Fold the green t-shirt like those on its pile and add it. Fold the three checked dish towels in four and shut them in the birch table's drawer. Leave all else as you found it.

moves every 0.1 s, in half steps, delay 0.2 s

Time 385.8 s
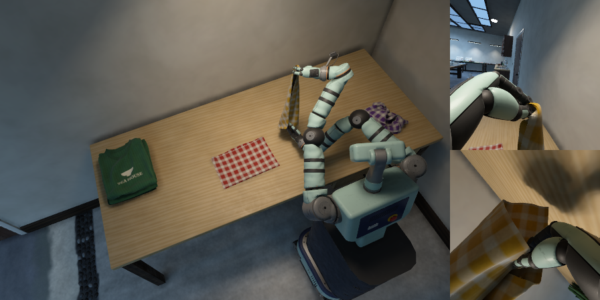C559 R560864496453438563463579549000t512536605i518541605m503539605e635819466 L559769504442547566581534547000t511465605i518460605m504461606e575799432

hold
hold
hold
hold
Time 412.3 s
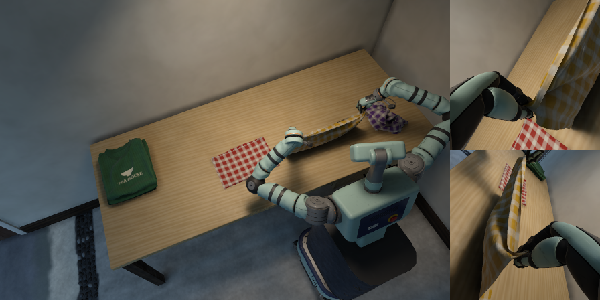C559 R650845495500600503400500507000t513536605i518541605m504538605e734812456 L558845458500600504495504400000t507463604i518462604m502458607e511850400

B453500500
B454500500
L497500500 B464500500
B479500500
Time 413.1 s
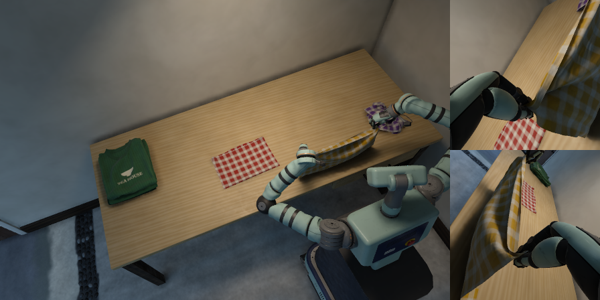C559 R659845474500600503400500507000t513536605i518541605m504538605e743812434 L567845436500600504495504400000t507463604i518462604m502458607e520851378

hold
hold
hold
hold
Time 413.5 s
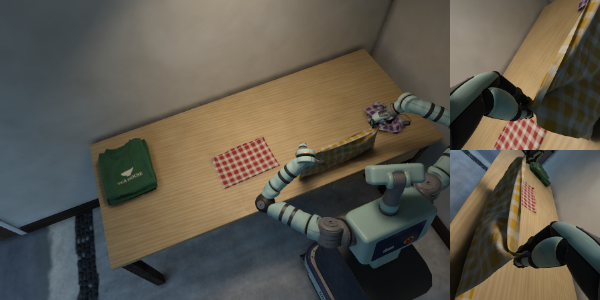C559 R659844472500600504400500507000t513536605i518541605m504538605e744812434 L567844435500600505495505400000t507463604i518462604m502458607e520850378

hold
hold
R501496496 L500496494
hold
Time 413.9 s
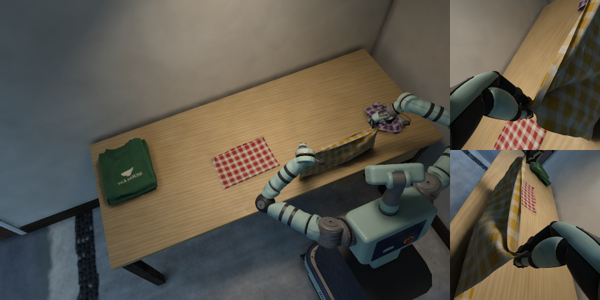C559 R659844473500600503400500507000t513536605i518541605m504538605e743812434 L567844436500600505495505400000t507463604i518462604m502458607e520850378

hold
L499498499
R501502496 L500500494
R506512483 L506512483
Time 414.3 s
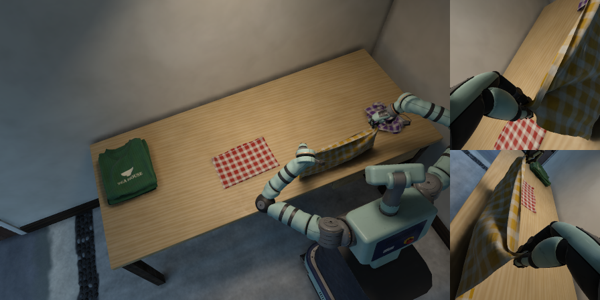C559 R659844473500600504400500507000t513536605i518541605m504538605e743812434 L567844435500600505495505400000t507463604i518462604m502458607e520850378

R511520472 L508522472
R514526469 L510524467
R514528469 L510526467
R513528470499498499500 L510528470e501532484
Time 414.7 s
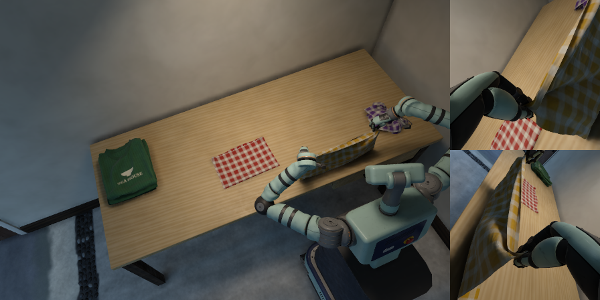C559 R661850468500600504400500507000t513536605i518541605m504538605e747812430 L569849430500600505495505400000t507463604i518462604m502458607e519852375

R511528472 L508528472e501532484
R511530472500496500500 L508528472
R511530472 L510530470
R511530472500496500500 L511530472497502500500
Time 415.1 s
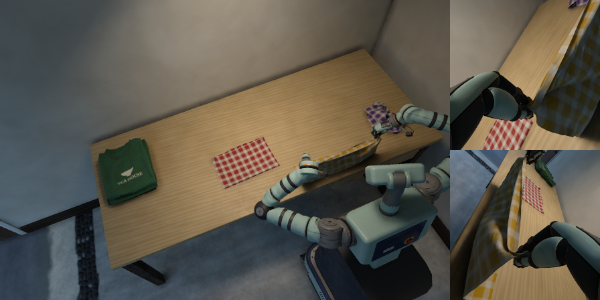C559 R663855462500600504400500505000t513536605i518541605m504538605e750812426 L571855425500600505495505400000t507463604i518462604m502458607e518857371

R511526474 L508526474
R508514486 L504512484499500499500
hold
hold
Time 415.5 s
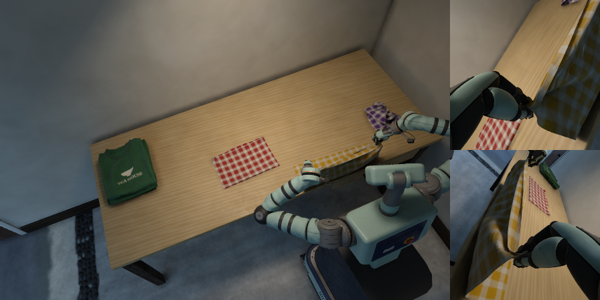C559 R665861458500600504400499503000t513536605i518541605m504539605e752811422 L573861420500600504495504400000t507463604i518462604m502458607e518860368

hold
hold
R500498497
hold
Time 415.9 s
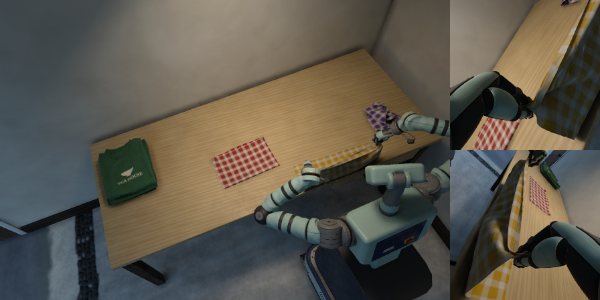C559 R665861458500600503400500503000t513536605i518541605m504539605e752811422 L573861421500600504495504400000t507463604i518462604m502458607e518860368

hold
hold
hold
hold
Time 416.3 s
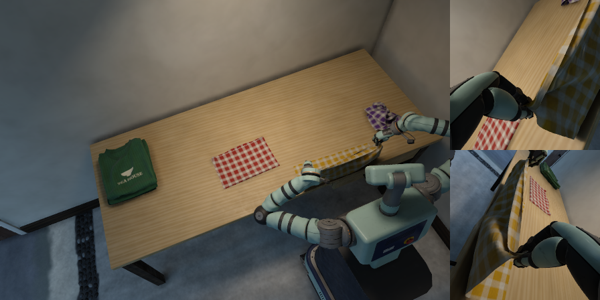C559 R665861458500600503400500503000t513536605i518541605m504539605e752811422 L573861420500600504495504400000t507463604i518462604m502458607e518860368

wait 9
R494484517 L493480513
R488468533501502499500 L486462528e507486524
R485464538 L483456537503500500500
R485466538500502500500 L483456537
R485464538500504500500 L483456534
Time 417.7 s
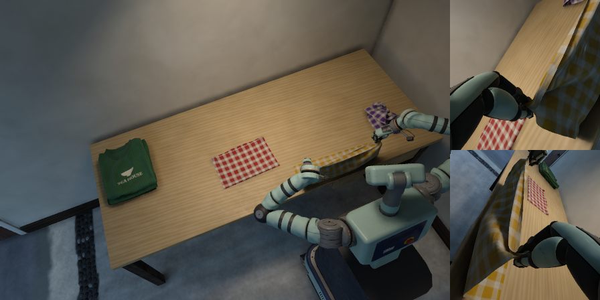C559 R663857462500600504400500504000t513536605i518541605m504539605e749812427 L572856425500600504495504400000t507463604i518462604m502458607e518857372

R483462537 L483456534
R485464538 L483456537e513486530
R485464541501502499500 L483456537503500500500e516490532
R483460543 L480454540e516484532
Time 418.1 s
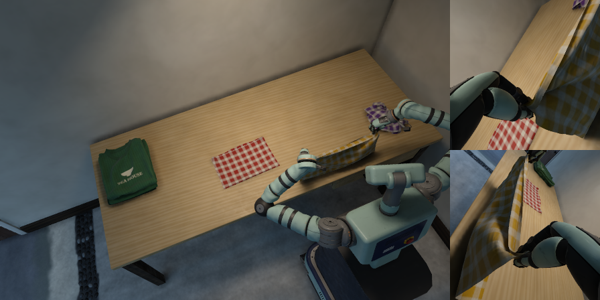C559 R660850471500600503400500506000t513536605i518541605m504539605e744813434 L568847433500600504495504400000t507463604i518462604m502458607e520851377

R482458544 L479452541e517480531
R481456543 L481452543e519478532
R482458541 L482452541e521478532
R485464541 L480458540e523484531
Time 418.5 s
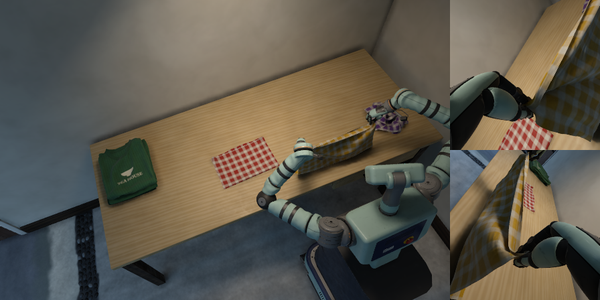C559 R656841481500600503400500506000t513536605i518541605m504539605e737813441 L564838443500600505495505400000t507463604i518462604m502458607e523846384

R483468540 L482466538e524490530
R485480538 L482478535e524500530
R485490535 L483488534
R486500534 L483498534
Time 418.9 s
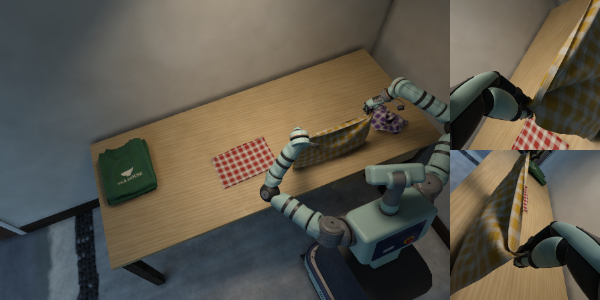C559 R652834490500600503400500506000t513536605i518541605m504539605e728812446 L561830452500600505495505400000t507463604i518462604m502458607e527842390

R488504533 L485502530
R490508524e476502513 L487506521
R494512514 L492510511
R501512499 L497512497
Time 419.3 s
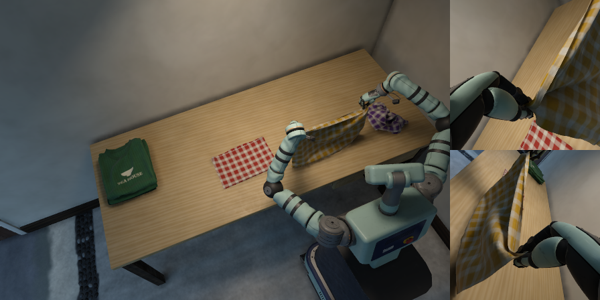C559 R649835497500600503400500506000t513536605i518541605m504539605e722813449 L558830459501600505495505400000t507463604i518462604m502458607e531844394

R506516483 L506516483
R513520470 L511518469
R517524460 L512520459e489524480
R518524456 L514522455e486526477
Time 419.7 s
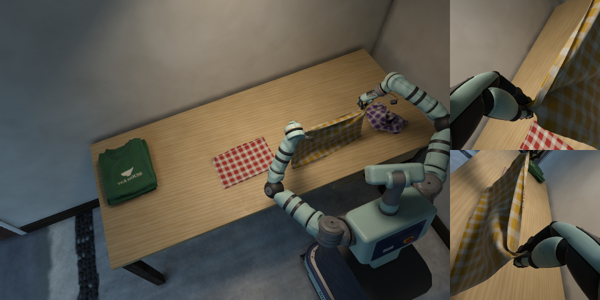C559 R650839495500600503400500506000t513536605i518541605m504539605e726814448 L559835457500600506495506400000t507463604i518462604m502458607e530847391

R519526455 L515524453e483522475
R518528459 L515526456e484522476
R517528463 L514526460
R517532463 L511530463
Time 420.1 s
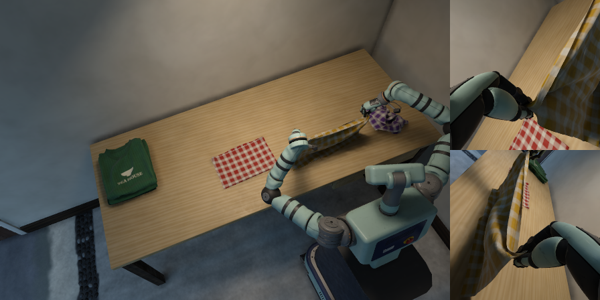C559 R653844487500600504400500506000t513536605i518541605m504539605e734815443 L562840449500600506495506400000t507463604i518462604m502458607e526851386

R514532463 L511532463
R515532465500500500500 L511532463
R515534465 L511532463e497530477
R514532466 L512532465e500532480
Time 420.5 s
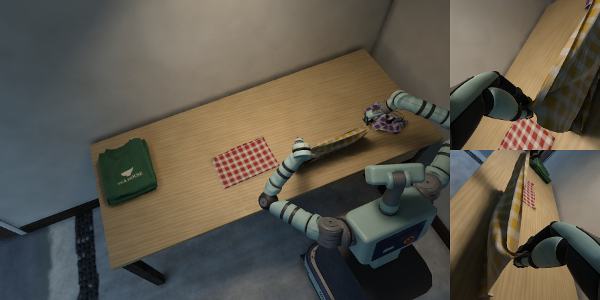C559 R657852479500600504400500507000t513536605i518541605m504539605e741816438 L565848441500600506495506400000t507463604i518462604m502458607e523856380

R512530467 L512530467
R513530470 L510530470
R511528472 L510528470
R513528473 L510526470
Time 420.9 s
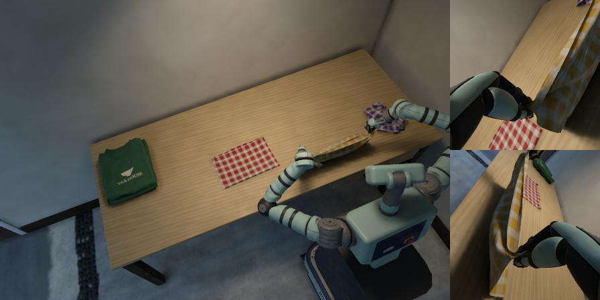C559 R659859473500600504400500506000t513536605i519541605m504539605e745816433 L568854435500600506495506400000t507463604i518462604m502458607e522861375

R511526472 L508526472
R513524473 L508526472e504530482
R510524476 L508524474e506530483
R506514486 L504514484e506518489
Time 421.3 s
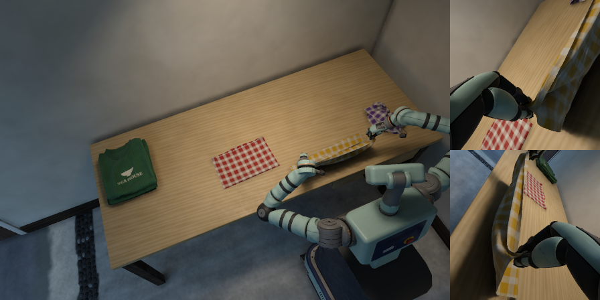C559 R661865467500600504400500506000t513536605i519541605m504539605e748815430 L570860429500600506495506400000t507463604i518462604m502458607e522866371

R503504494 Le504508496
hold
hold
hold
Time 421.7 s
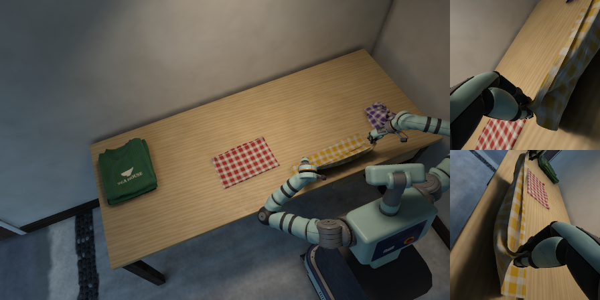C559 R662868465500600504400500506000t513536605i519541605m504539605e749815429 L571863427500600506495506400000t507463604i518462604m502458607e522868369

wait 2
R494476514 L492476511
R487452530 L486456528
R485446538 L482448535e503468534
R485446538 L482448535
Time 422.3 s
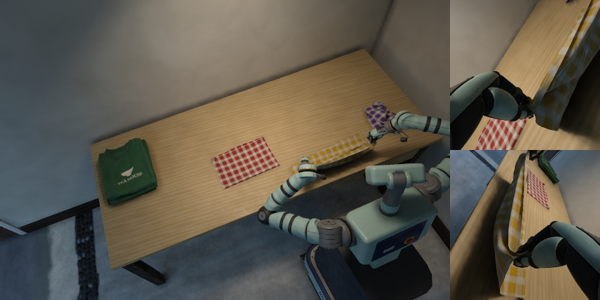C559 R661864467500600503400500506000t513536605i519541605m504539605e747815431 L570860429500600505495505400000t507463604i518462604m502458607e521864372

R485446538 L483448537
R485446538 L483446537
R483446540 L482448535e513472532
R483446540 L482448538e517474534
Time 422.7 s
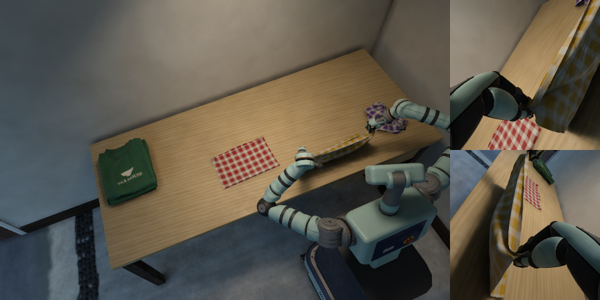C559 R657852477500600503400500506000t513536605i519541605m504539605e742816437 L566848439500600505495505400000t507463604i518462604m502458607e522855379

R483444540 L480444540e517468534
R482440541 L482440538e519464535
R483440543 L480438540e520464537
R483442543e448482527 L481442543e524466535
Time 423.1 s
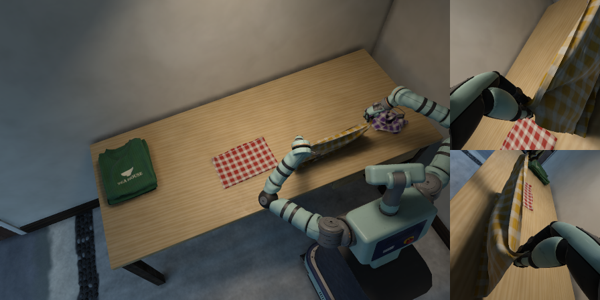C559 R654841485500600503400500506000t513536605i519541605m504539605e733814443 L563838447500600505495505400000t507463604i518462604m502458607e525847386

R482452544 L481452543e529474534
R481464543 L479462541e531484534
R481478545 L479476544
R481486551 L478488548
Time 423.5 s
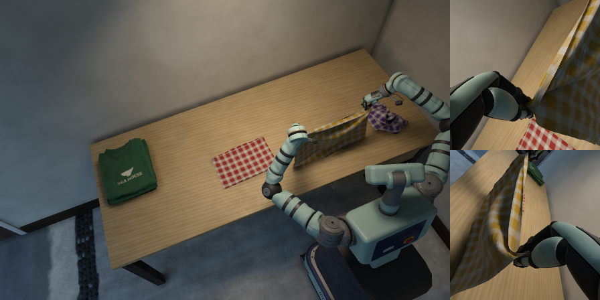C559 R650831495500600503400500506000t513536605i519541605m504539605e723811449 L559827456501600505495505400000t507463604i518462604m502458607e530840393

R478492554 L476492552
R476492555 L475492554
R479494550 L478494548
R483494540 L482496538e533494524
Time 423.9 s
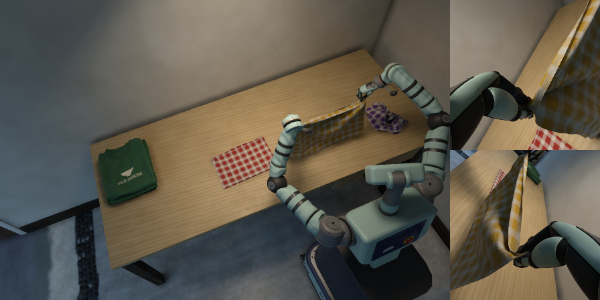C559 R645828506500600503400500506000t513536605i519541605m504539605e709810454 L554825468501600505495505400000t507463604i518462604m502458607e537838400

R489496523 L487496521
R497502506 L496500504
R506508489 L501506487
R511514474e530522501 L508514474
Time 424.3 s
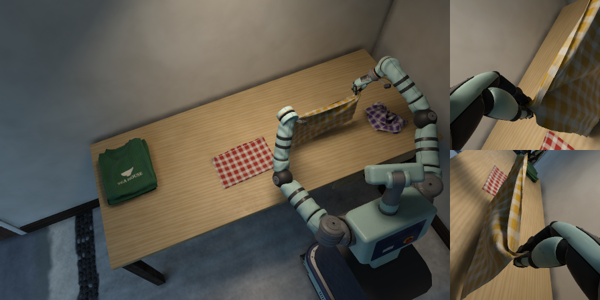C559 R642828514500600503400500506000t513536605i519541605m504539605e701810455 L551825476501600505495505400000t507463604i518462604m502458607e541837403

R514520469e540526500 L511520466
R514522466e541518495 L511522463
R508516477 L505516477
R504502490
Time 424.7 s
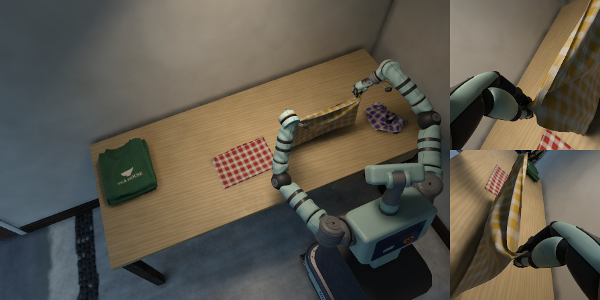C559 R644832509500600504400500506000t513536605i519541605m504539605e710814454 L553829471500600506495506400000t507463604i518462604m502458607e538843400

hold
hold
hold
R501500496 L499500493
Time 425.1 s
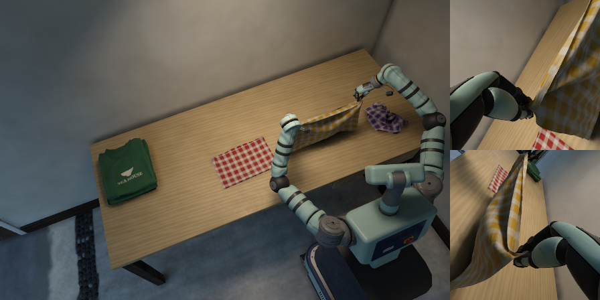C559 R645833507500600504400500506000t513536605i519541605m504539605e712814454 L554830469500600506495506400000t507463604i518462604m502458607e538844399

R506508486 L503508483
R510518476 L507518473
R513524470 L510524470
R513528470 L510526470
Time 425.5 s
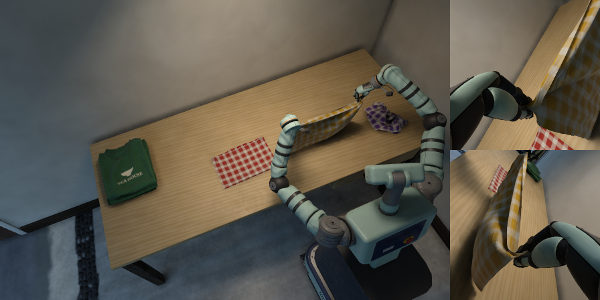C559 R646835506500600504400500506000t513536605i519541605m504539605e715815453 L554832467500600506495506400000t507463604i518462604m502458607e536846397

R513526470 L508526469
R513524470 L510526467
R512522467 L510522467e493528484
R514520466 L510520465e493526484
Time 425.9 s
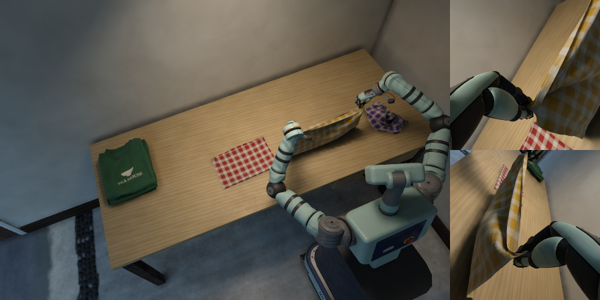C559 R648841499500600504400500506000t513536605i519541605m504539605e723818450 L557839460500600506495506400000t507463604i518462604m502458607e532851393

R514518466 L511518463
R515516465 L511514463
R515512462 L512510462
R515508462 L514506460
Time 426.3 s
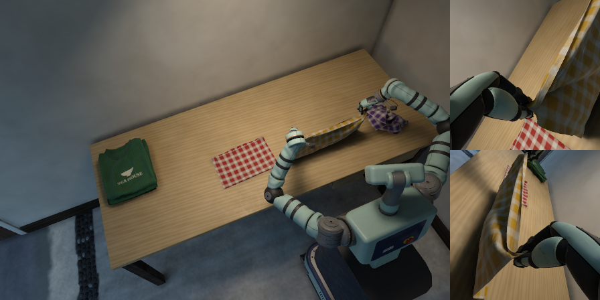C559 R651845493500600504400500506000t513536605i519541605m504539605e730819447 L560842454500600506495506400000t507463604i518462604m502458607e529855388

R515504462 L514504460
R517504460 L514504460e487502482
R515508462 L512506462e490506482
R514514463 L512510462e490510482
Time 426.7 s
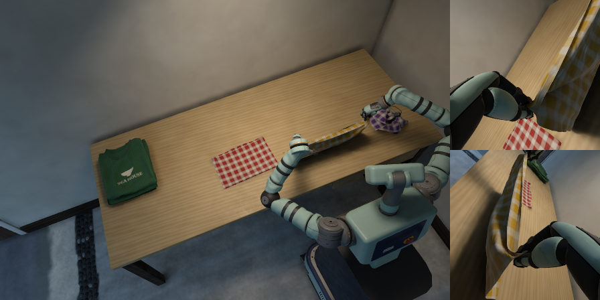C559 R655847484500600504400500506000t513536605i519541605m504539605e737818442 L563845445500600506495506400000t507463604i518462604m502458607e525855384

R514522466 L511518463
R514530469 L511526466
R514532469 L510530467
R512532467 L510530467
